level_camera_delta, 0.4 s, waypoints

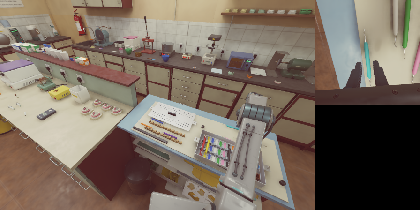R 576 662 579, 0 100 -1, -48 -1 -88, 23. Base. Camera 725, 0 64 77, 100 0 0

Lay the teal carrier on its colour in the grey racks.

R492526504500498500500 B500500500
